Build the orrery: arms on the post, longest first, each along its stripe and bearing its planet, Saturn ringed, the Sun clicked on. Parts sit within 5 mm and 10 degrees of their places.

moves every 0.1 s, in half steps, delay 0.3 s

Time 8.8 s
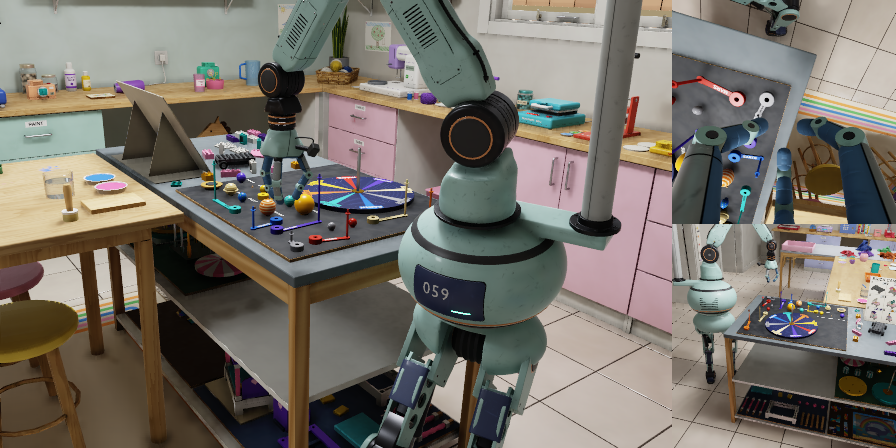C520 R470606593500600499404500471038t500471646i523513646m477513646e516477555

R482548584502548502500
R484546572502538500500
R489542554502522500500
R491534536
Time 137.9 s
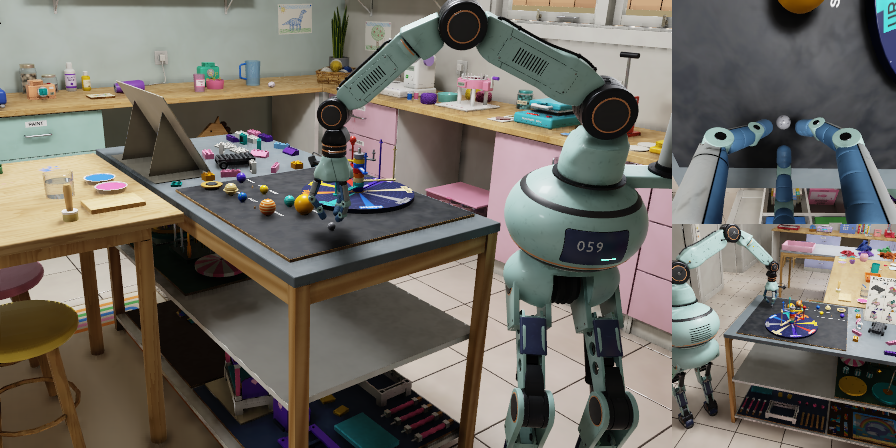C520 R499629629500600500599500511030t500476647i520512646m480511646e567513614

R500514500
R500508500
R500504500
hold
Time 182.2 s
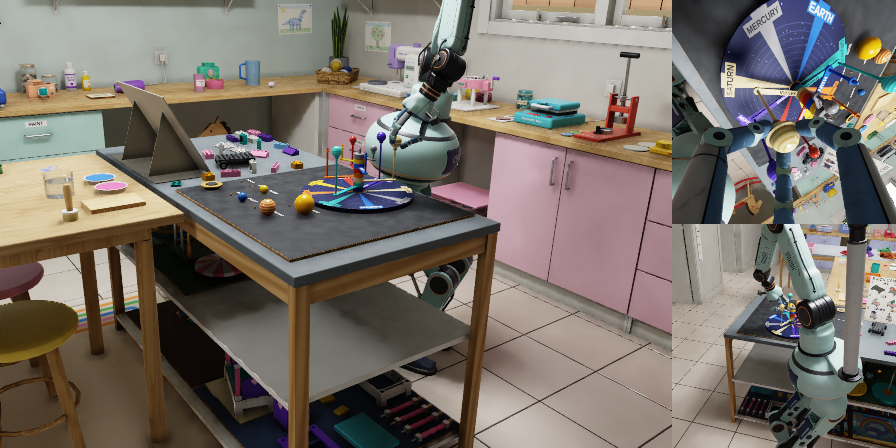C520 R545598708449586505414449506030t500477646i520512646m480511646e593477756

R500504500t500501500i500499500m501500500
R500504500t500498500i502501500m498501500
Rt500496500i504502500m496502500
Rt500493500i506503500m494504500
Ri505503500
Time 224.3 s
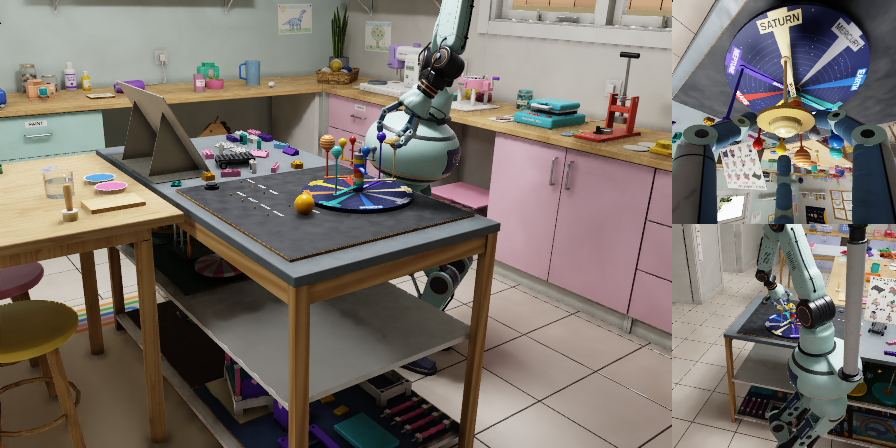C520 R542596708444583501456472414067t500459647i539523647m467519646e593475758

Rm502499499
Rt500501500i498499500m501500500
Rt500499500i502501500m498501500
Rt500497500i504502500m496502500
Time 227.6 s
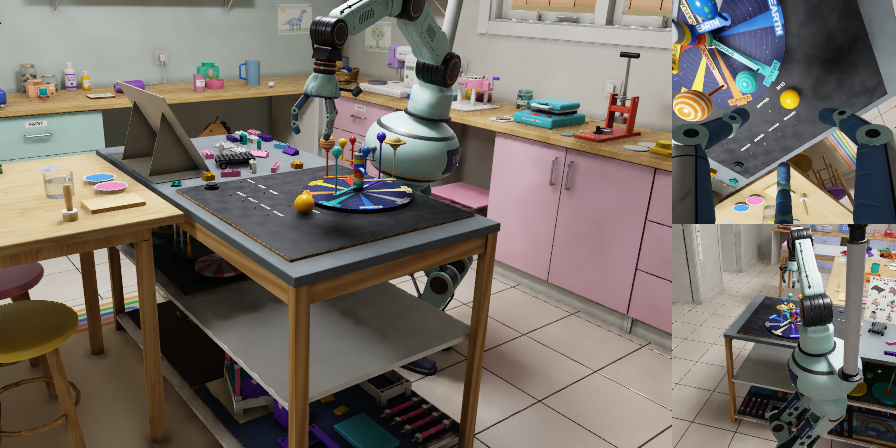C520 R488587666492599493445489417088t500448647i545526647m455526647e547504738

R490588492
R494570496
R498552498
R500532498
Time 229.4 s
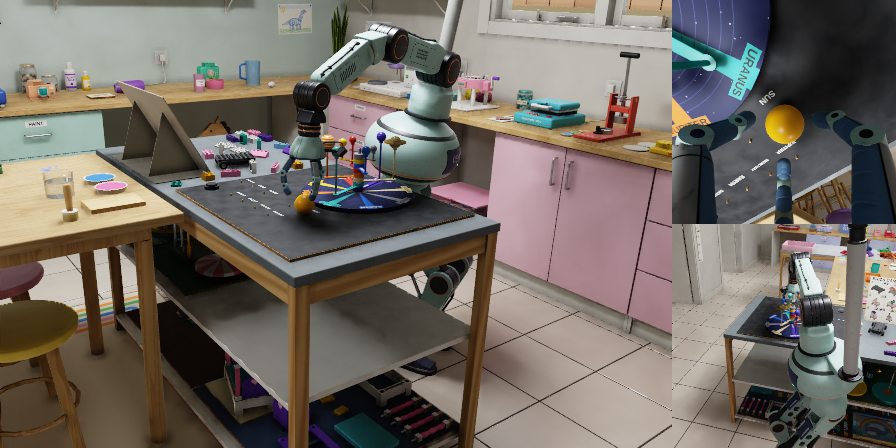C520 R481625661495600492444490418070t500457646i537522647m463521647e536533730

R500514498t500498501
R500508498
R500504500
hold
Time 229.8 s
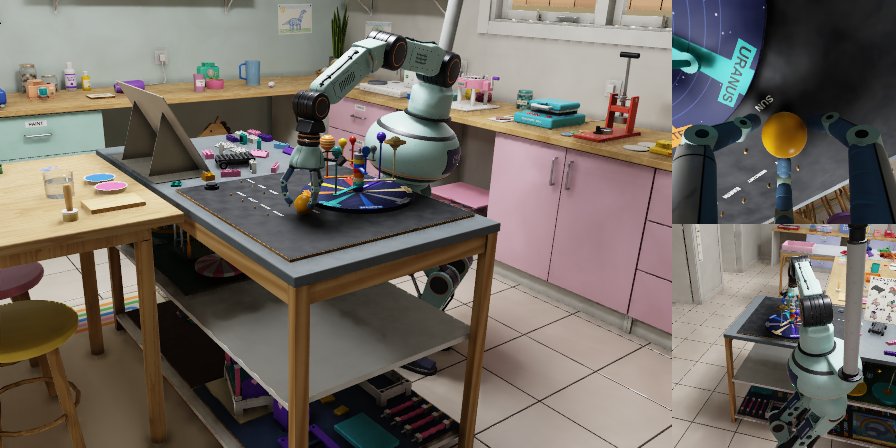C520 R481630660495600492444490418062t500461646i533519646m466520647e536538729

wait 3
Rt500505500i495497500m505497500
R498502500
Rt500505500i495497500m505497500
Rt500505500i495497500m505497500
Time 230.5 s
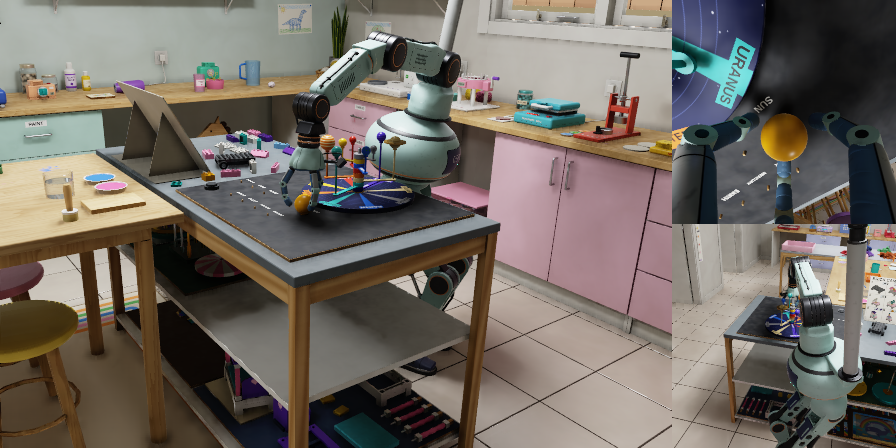C520 R481631660495599491444490418064t500460647i534520647m465520647e535539729

Rt500505500i495497500m505497500
Rt500505500i495497500m505497500
Rt500505498i493496497m507496497
Rt500515494i480489491m520488491
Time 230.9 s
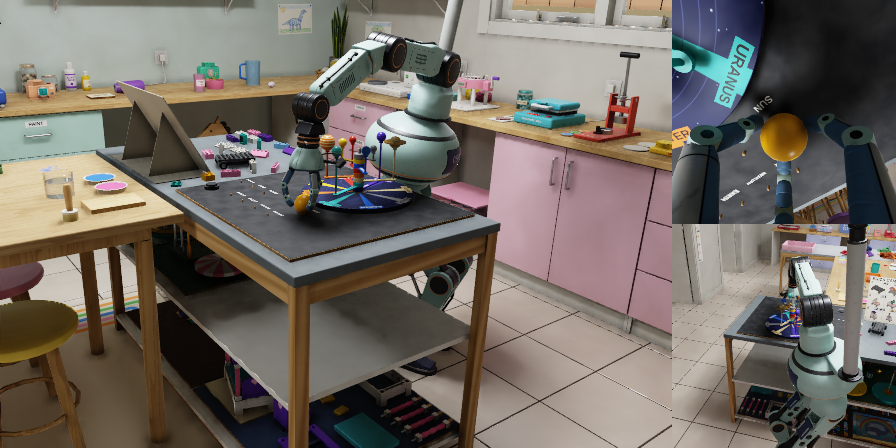C520 R481631660495599491444490418052t500466647i529517647m471517647e535539729

R500500500t500525489i469482482m531482482
Rt500528488i467481480m533481480
R500494500t500527488
R500484500i468481481
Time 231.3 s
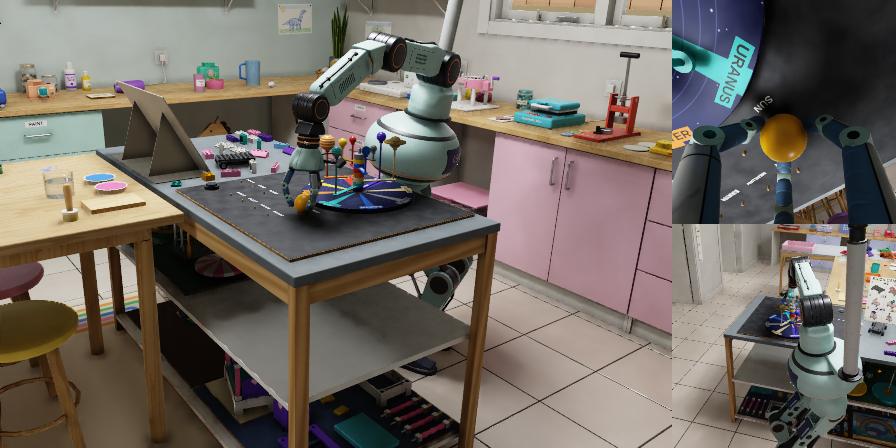C520 R481631660495599491444490418046t500468646i527516646m473515647e535539729

R500468500
R502450500
R504430504
R508414508
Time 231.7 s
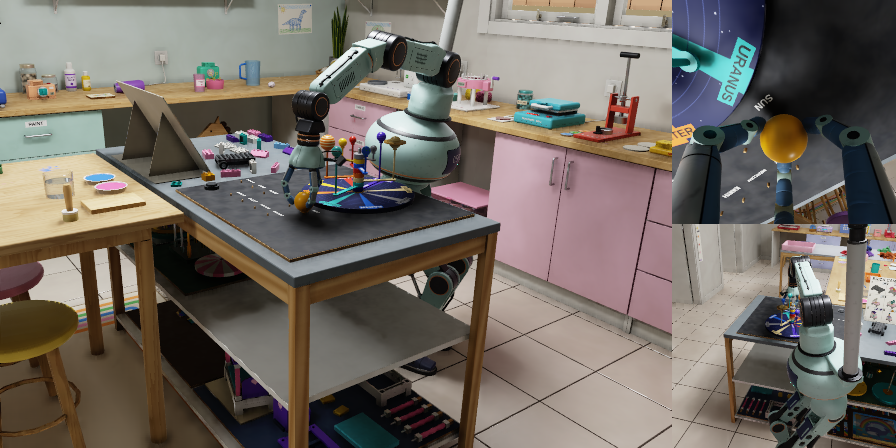C520 R481629660495599491444490418045t500469646i526515646m474516646e535538729

R512404514
R518404520
R527406531
R535414539
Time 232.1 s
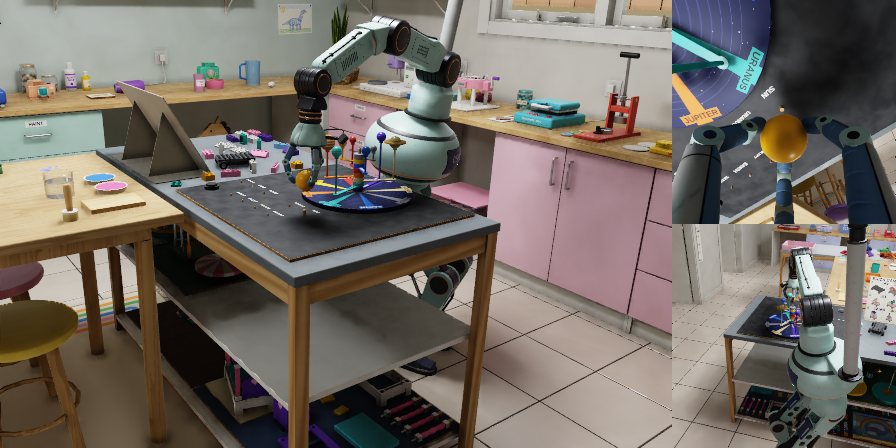C520 R482613661494599491444489418045t500469646i526515646m474516646e537528731

R543424549
R553436559
R558454565
R564468570
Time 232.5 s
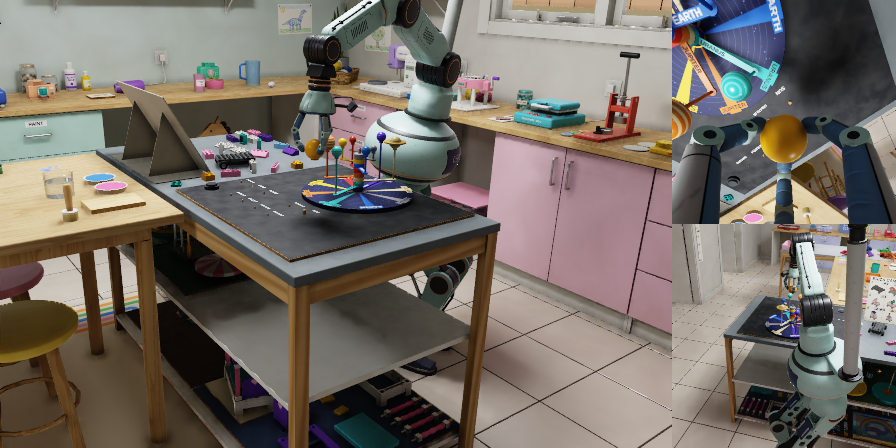C520 R488594668494599491444489418045t500469646i526515646m474516646e544509737

R568482574
R568496576
R564510572
R558518563
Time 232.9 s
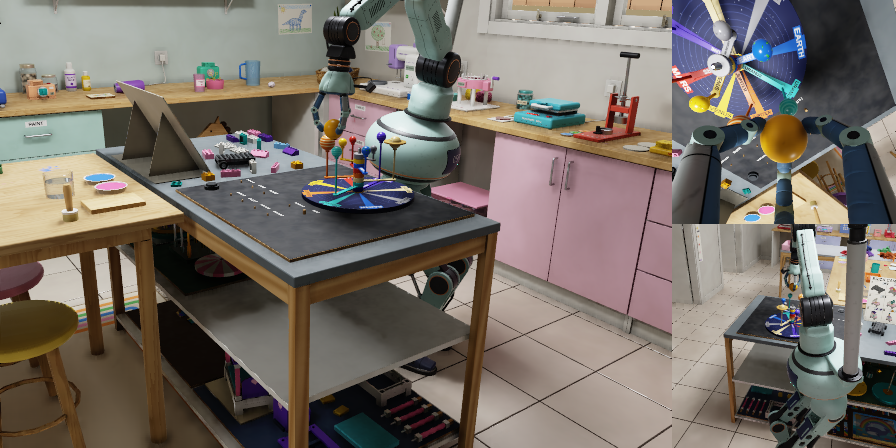C520 R503584685494599491444489418045t500469646i526515646m474516646e559486750

R547522551
R533522537
R521520523
R510514510
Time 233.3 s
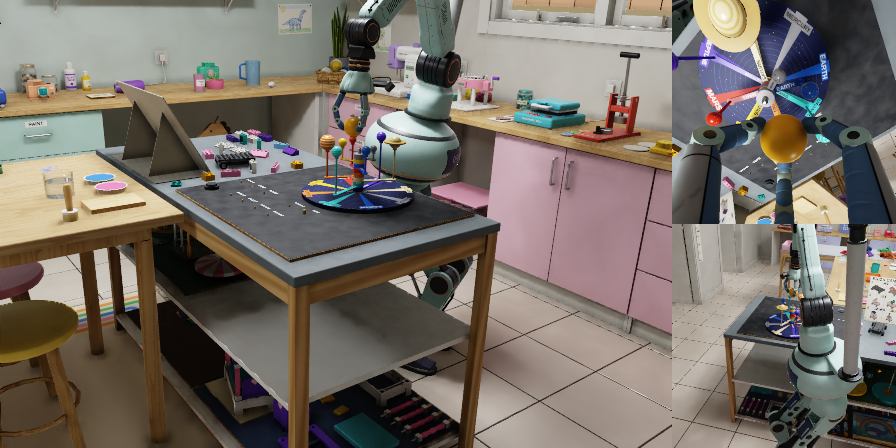C520 R515587698494599491444489418045t500469646i526515646m474516646e566478757

R502510504
hold
hold
hold
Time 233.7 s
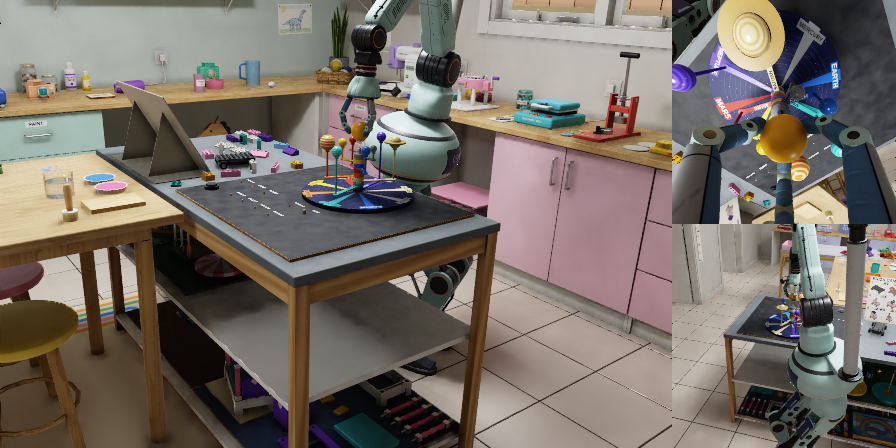C520 R519591702494599491444490418045t500469646i526515646m474516646e569476759

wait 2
R500508500t500536480i458475468m543474467
R500518500t500538478i455473464m545473463
R502524498t500539477i455473463m545473462
R500526498
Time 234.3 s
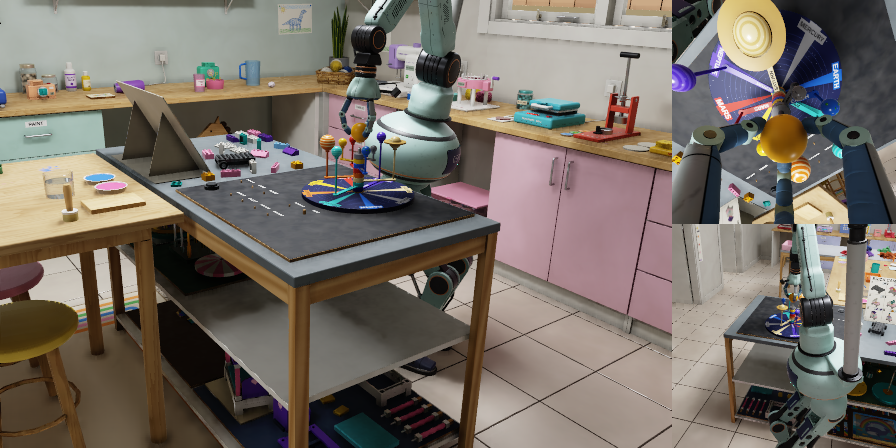C520 R518591702494599491444490418045t500469646i526515646m474516646e569477759

R500524500
R500520502t500538478
R502518500m545472461
R502518500
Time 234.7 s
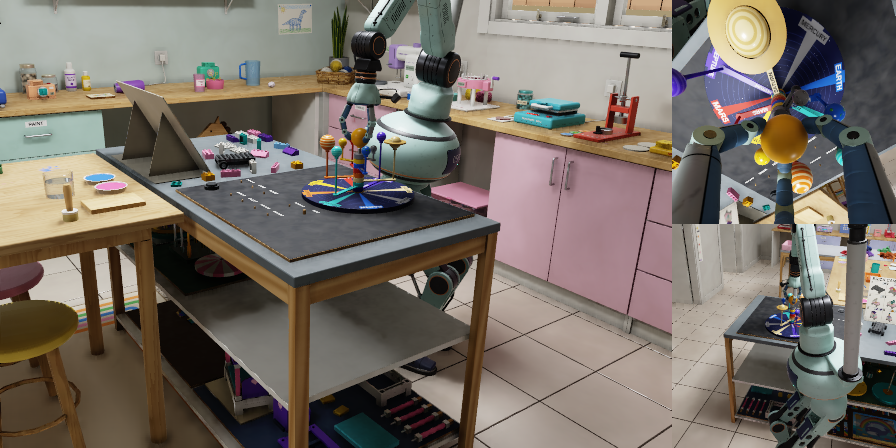C520 R519596702494599492444490418044t500470645i526516646m474516646e567478757

R502520500
R502528500
R502534500m545473463
R502538500
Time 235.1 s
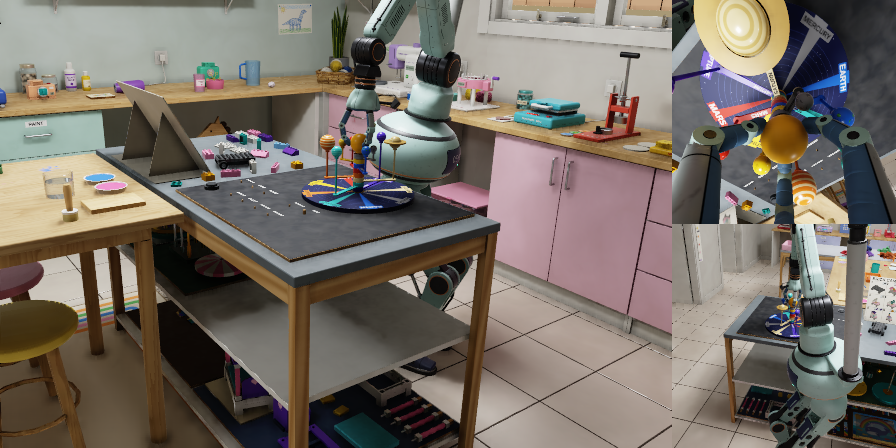C520 R518599702494599491444489418044t500470645i526516646m474516646e566480755

R502542500
R500544498
R500542498
R500526500500498498500
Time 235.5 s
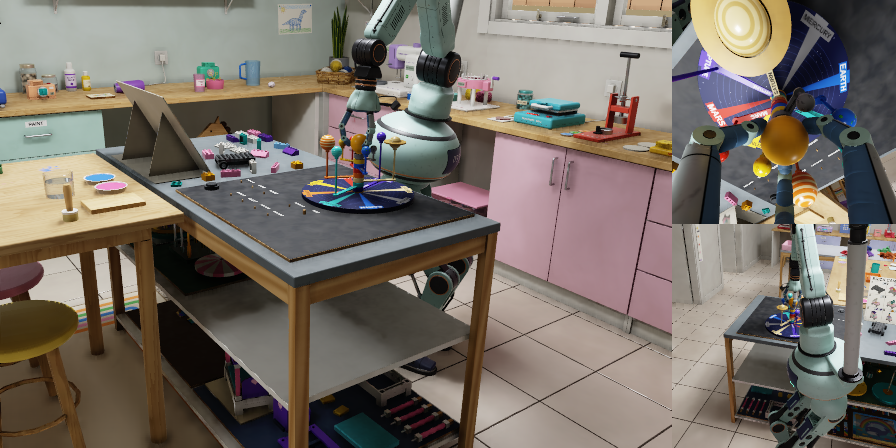C520 R518600702493599490444488418044t500471645i526516645m474516645e566480755

Rt500529483i463478468m539476467
Rt500523486i467482471m534479469
hold
R500502500
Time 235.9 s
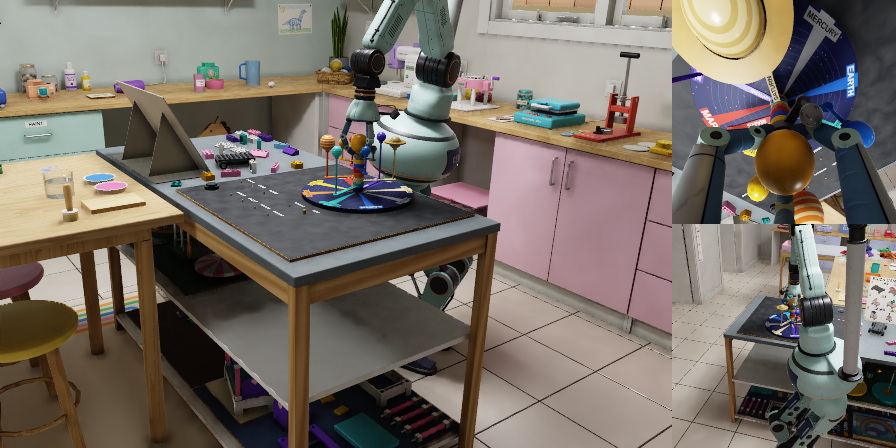C520 R518606702495599491445490417019t500483640i515508642m484511643e564482752

R500510500
R500514500
R500514500
hold
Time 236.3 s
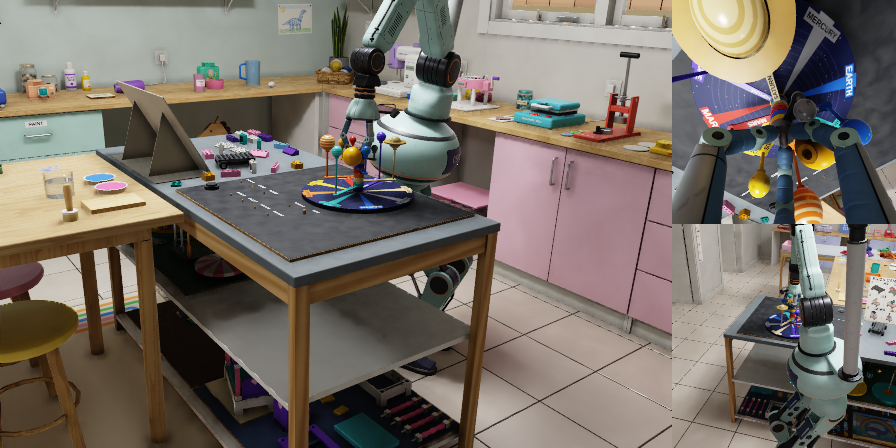C520 R518605702495599491445490417019t500484640i515507642m484511643e564482752

hold
hold
hold
hold
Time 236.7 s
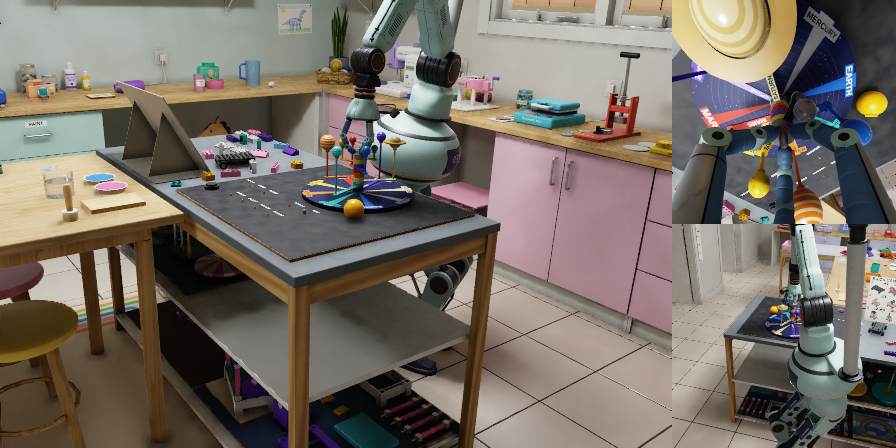C520 R519606702494599491445489417019t500484640i515508642m484510643e564482752

hold
hold
hold
R500510500
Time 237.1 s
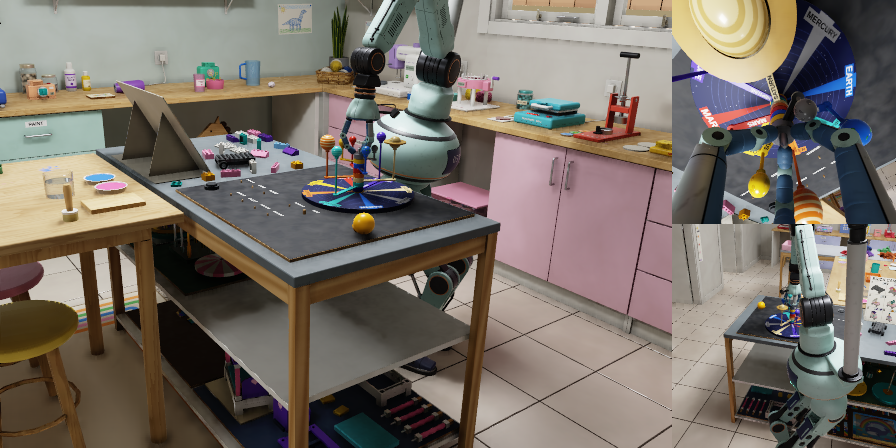C520 R519606702494599491445489417019t500484640i515509642m484510643e564482752

R500506500
R500500500
R500496500
R500492500
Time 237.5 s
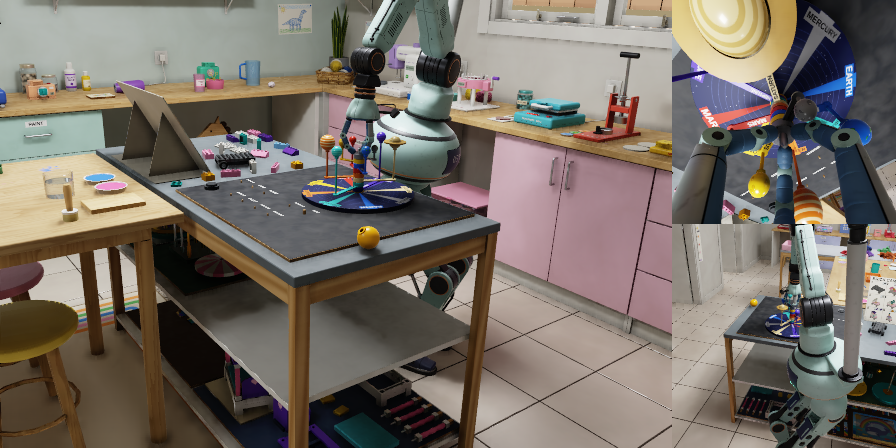C520 R518606702495599491445489417019t500484640i515509642m484510643e564482752

R502490502t500519489i472483476m530482475
R502492502t500514493i477487483m524485482
Rt500515492i476486481m526484481
Rt500518490i472484477m529482477
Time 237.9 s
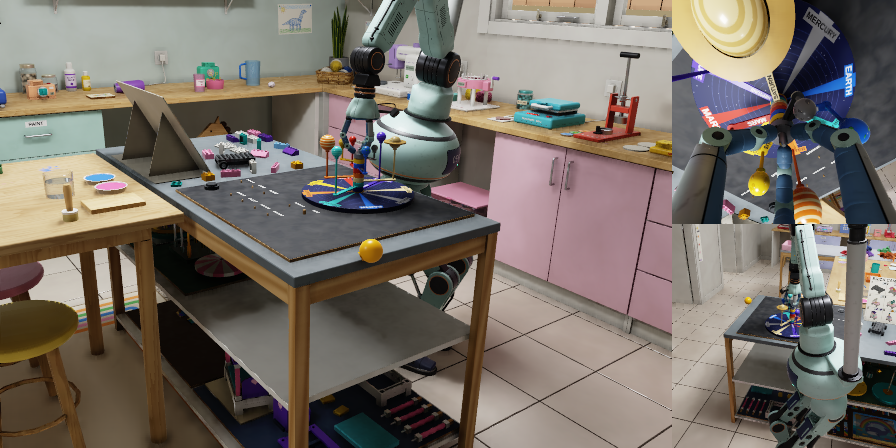C520 R518604702495599491445490417019t500483641i514509642m484510643e565482753

Rt500522486i469482472m533481471
Rt500523485i467481470m534480469
hold
hold
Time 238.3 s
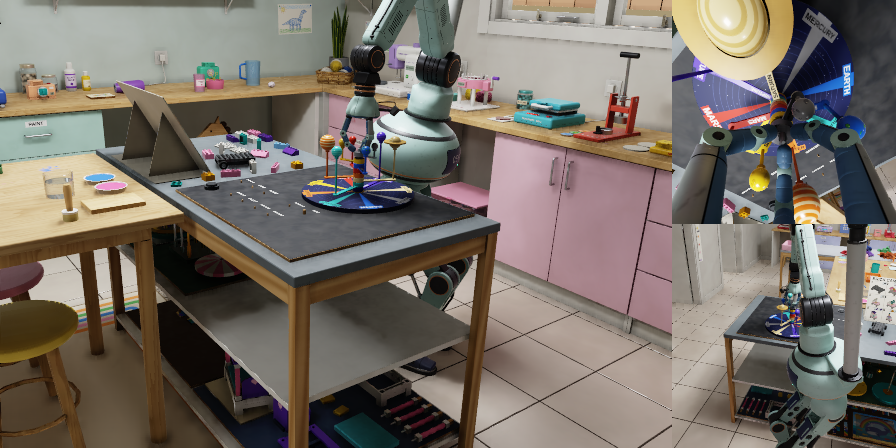C520 R518604702495599491445489417019t500483641i514508642m484510643e565481753

hold
R502494502
R502488502
R502490502
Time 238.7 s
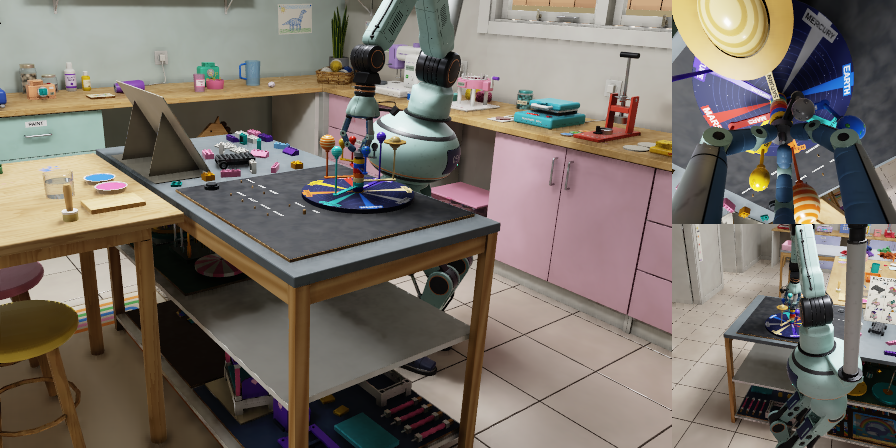C520 R518604702495599491445489417019t500483641i514508643m484510643e565481753

R502494502
hold
hold
R502498502
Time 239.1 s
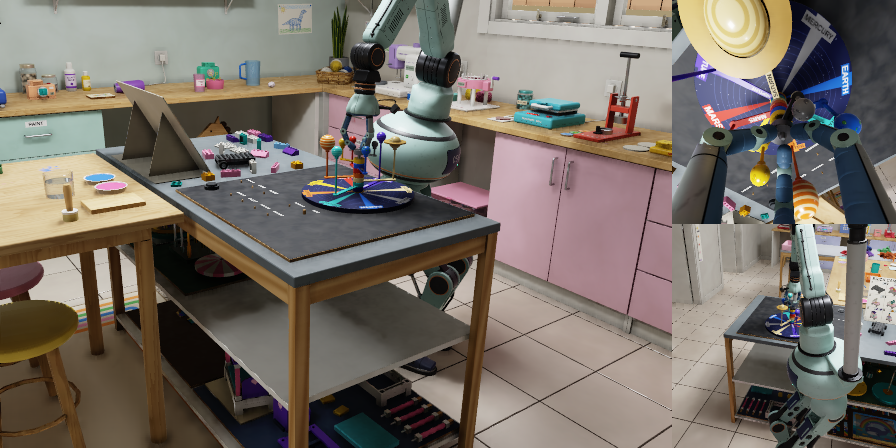C520 R518602702495599491445489417019t500483641i514508643m484510643e565481754

hold
hold
R502484502502502500500
R502472504
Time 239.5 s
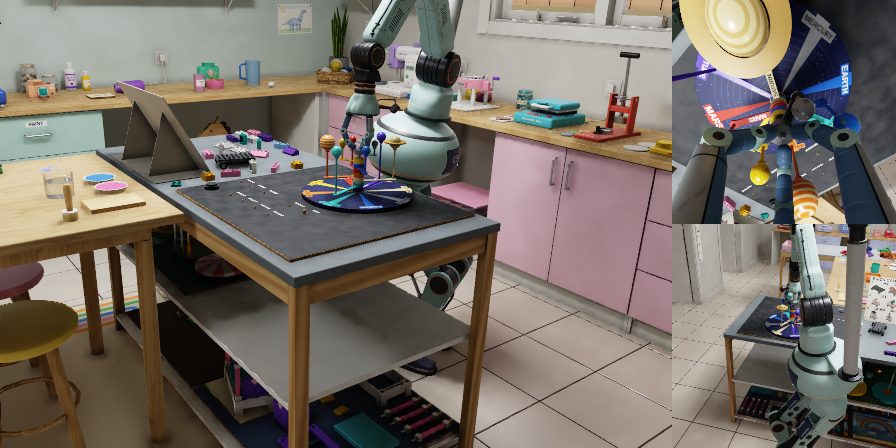C520 R518602702495599491445489417019t500483641i514508643m484510643e565481754

R502486504
R502510502
R502524502
R502530502
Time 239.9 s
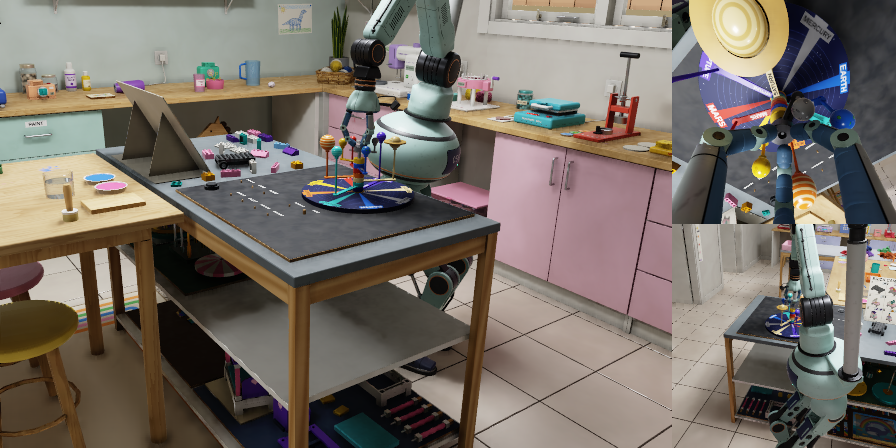C520 R519599702494599491444490418019t500483641i515508643m484509643e566479755

R502526504
R502524504
R502520504
R502514504
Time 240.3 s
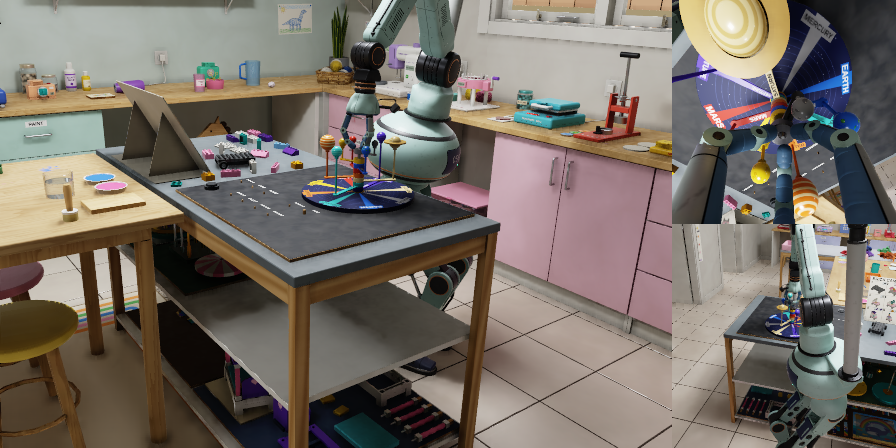C520 R518603702494599491444490418019t500483641i515508643m484510643e565481754

R502514502
hold
hold
R502520502
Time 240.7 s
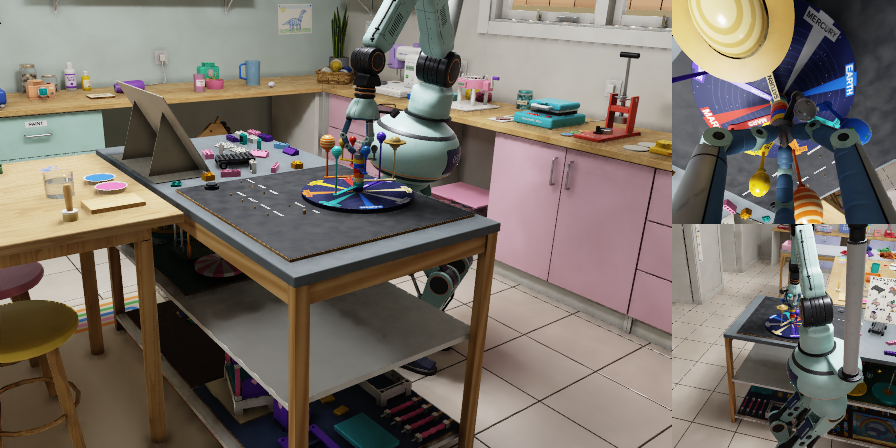C520 R518605702494599491444490418019t500484640i515509643m485510643e564482752

R502528502
hold
hold
hold
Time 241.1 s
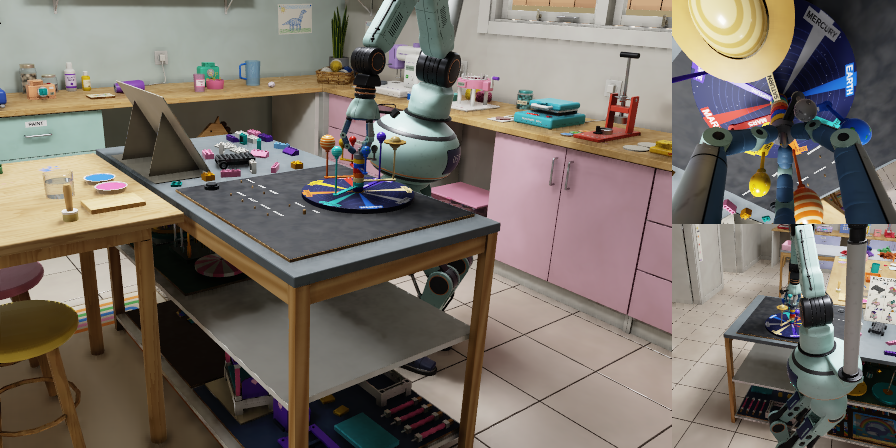C520 R519605702494599491444489418019t500484640i515509643m484511643e564482752

hold
hold
hold
hold
